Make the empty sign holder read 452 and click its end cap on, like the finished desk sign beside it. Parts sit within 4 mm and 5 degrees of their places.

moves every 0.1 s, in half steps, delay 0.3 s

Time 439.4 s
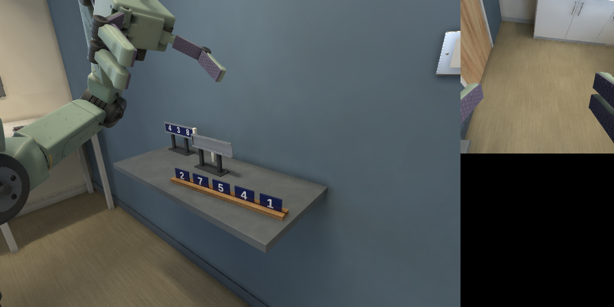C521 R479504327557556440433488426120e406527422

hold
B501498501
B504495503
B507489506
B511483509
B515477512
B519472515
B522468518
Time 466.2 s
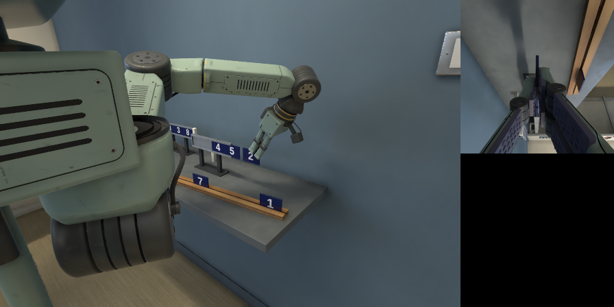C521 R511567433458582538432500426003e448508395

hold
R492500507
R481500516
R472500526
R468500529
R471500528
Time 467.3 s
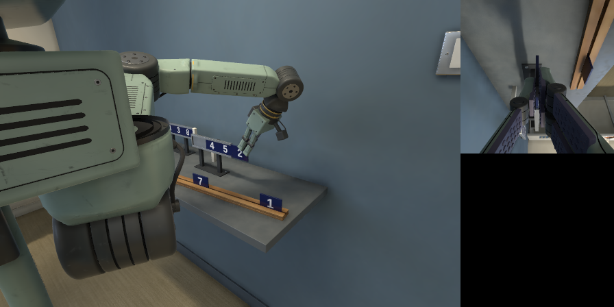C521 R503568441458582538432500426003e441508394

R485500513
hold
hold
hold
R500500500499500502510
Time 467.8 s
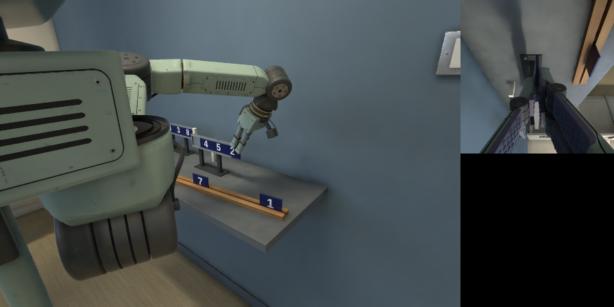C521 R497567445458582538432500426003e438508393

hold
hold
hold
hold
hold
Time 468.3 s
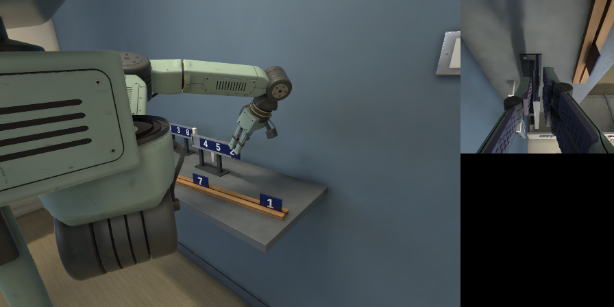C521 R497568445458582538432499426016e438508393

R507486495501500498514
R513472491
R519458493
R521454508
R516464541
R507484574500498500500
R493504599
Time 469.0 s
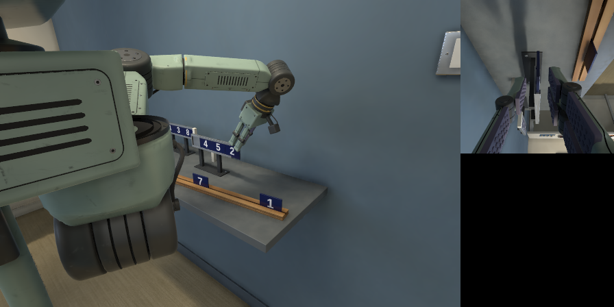C521 R501560445458582538432500426030e441505393

R482516607502498501500
R468532604
R454548596
R441562582503498499500e487548514
R432568572
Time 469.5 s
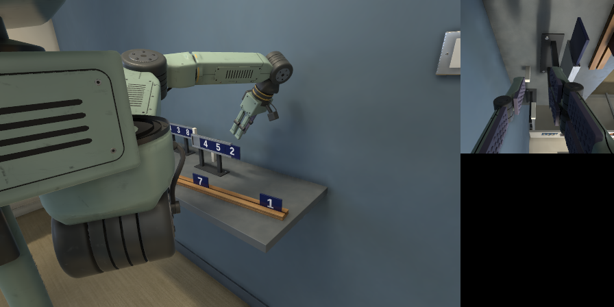C521 R499560465457582537434499425030e449510396

R435566562
R441558554
R454544540
R470530526502500501500
R487514514
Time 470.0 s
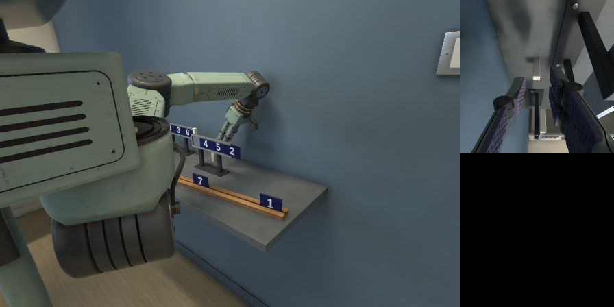C521 R483576486457582537435500424030e446521399

R496506505
hold
hold
R494512504
R489526508
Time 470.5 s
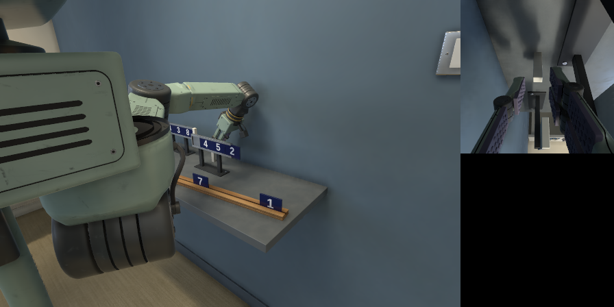C521 R479580489457582538435500424030e445523399

R483542512
R482548514
R485542513
R489530510
R493518505
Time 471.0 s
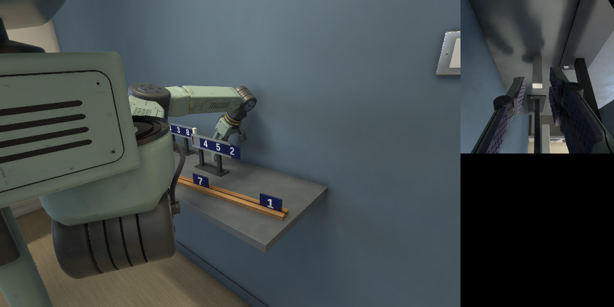C521 R476588491457582538435500424030e444527400

hold
hold
R500498500500502500470
hold
hold
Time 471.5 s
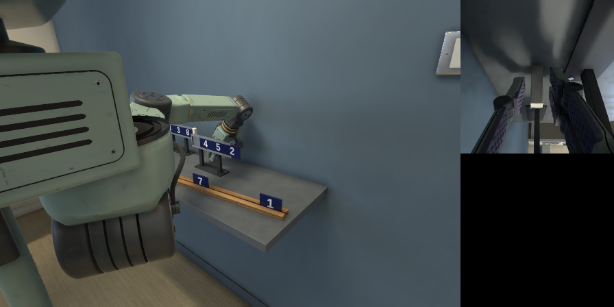C521 R474592493457582538435500424030e444529400

hold
hold
hold
hold
hold
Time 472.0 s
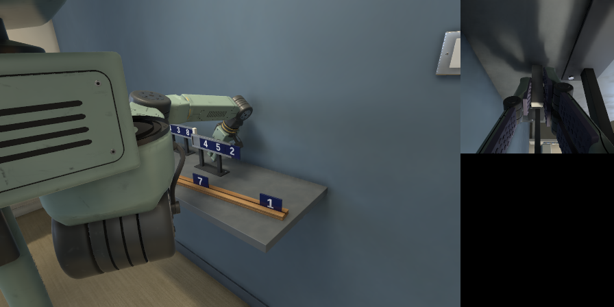C521 R474592493457582538434500425013e444529400

hold
hold
R508490493
R516476485
R532456471
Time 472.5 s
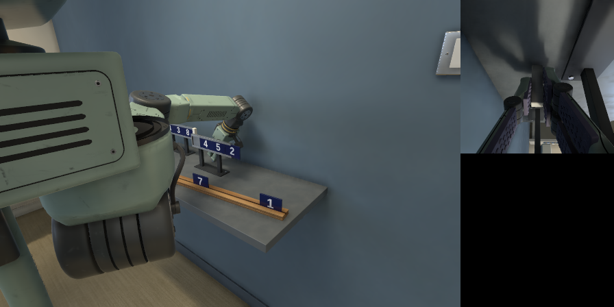C521 R474592493457582538434500425013e444529400

R545446457
R562448441
R574456429
R580466421e517478497
R580474421498500499500
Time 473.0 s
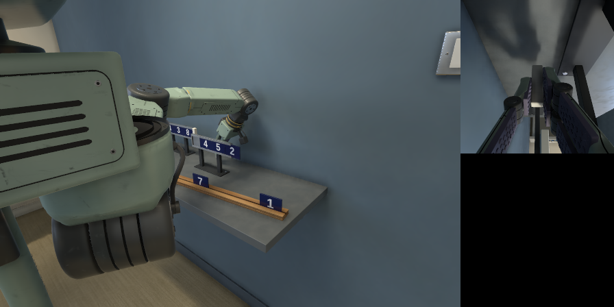C521 R481583486457582539434501425013e444522399

R584478418498502499500
R584480416
R576480415
R569480411
R540484404497502501500
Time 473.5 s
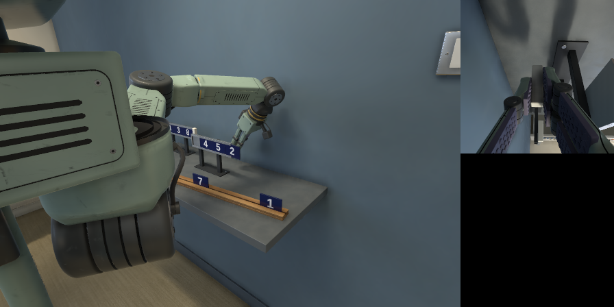C521 R504574464458582539433501426013e450516398

R505492402
R475496417e455490492
R463498447
R460502481
R465502503
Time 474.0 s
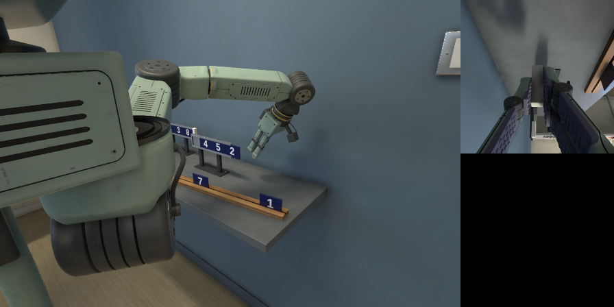C521 R512571442458582540432501427013e449512397

R476502513500500500500
R489500510
hold
hold
hold
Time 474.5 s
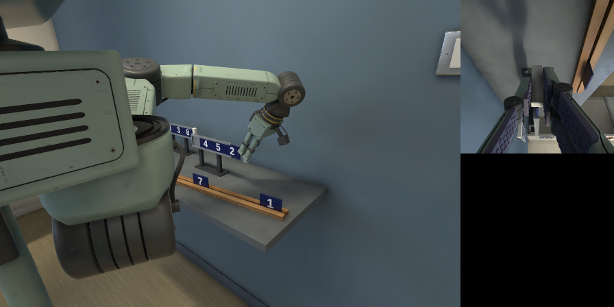C521 R504571439458582539432500427013e442511395

R492500507
R483500516500498500500
R473500525
R468500529
R469500527
R475500524
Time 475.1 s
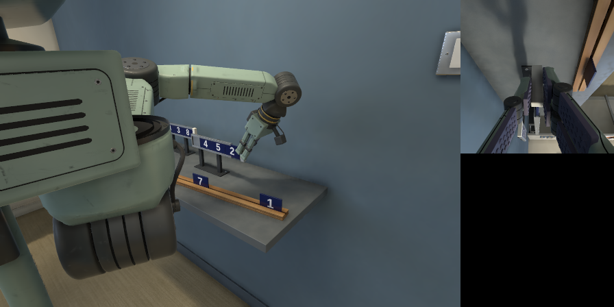C521 R501571442458582539433500426013e440511395

R481500517
R485500513
R489500510
R489500510
R488500512
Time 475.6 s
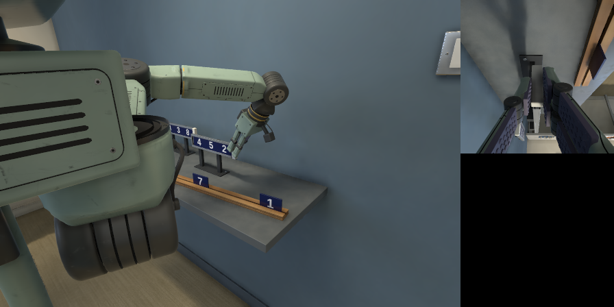C521 R495571447458582539433500426013e436511394

R490500511
R495500506
R498500504
R500500500
R504500497
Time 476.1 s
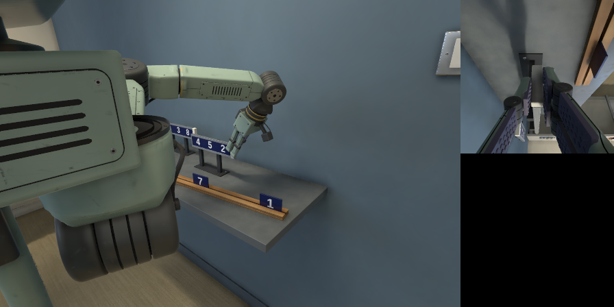C521 R495571448458582538432500426013e436511394

hold
hold
R503500499500500500515
hold
hold
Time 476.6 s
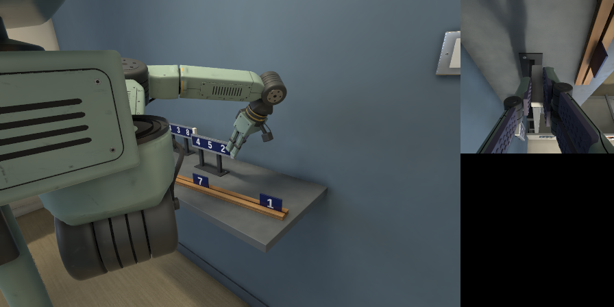C521 R495571448458582539433500426013e436511394

hold
R501498498500500500512
R504490495
R510476489
R514456480
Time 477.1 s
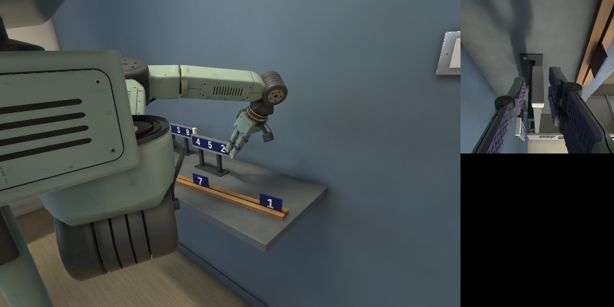C521 R495571447458582539432500426031e436511394

R513440468500500500540
R493436450500500500540e483468481
R469440439500500500540e460468472
R454450438500498500540e447482472
R455460445500498500540e449506482
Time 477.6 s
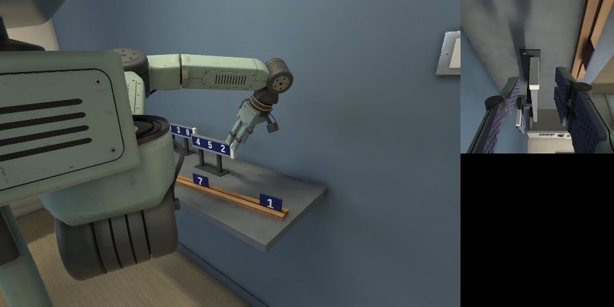C521 R497559441458582539432500426050e436505391

R463474458499498502533e459514489
R474482472
R487492485
hold
hold
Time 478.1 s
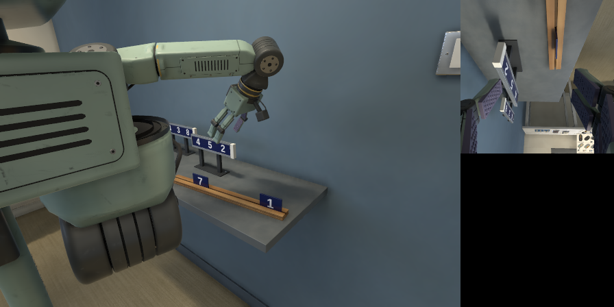C521 R487549428458582539432501426098e425504386

R499500502
hold
hold
hold
hold
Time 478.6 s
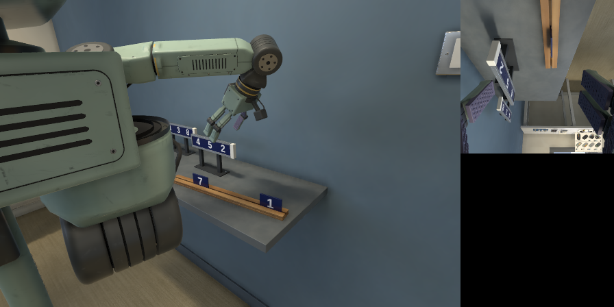C521 R487549428457582539433500426100e425504386

hold
hold
hold
hold
hold
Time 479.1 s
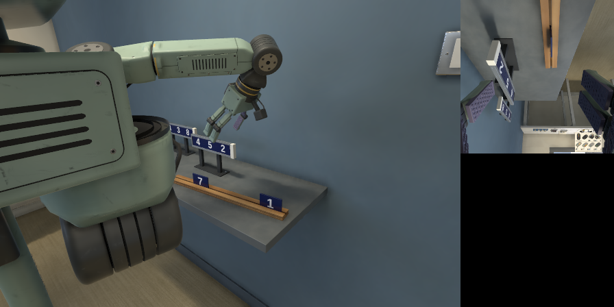C521 R487549428457582539433500426100e425504386

hold
hold
hold
hold
hold
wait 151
done
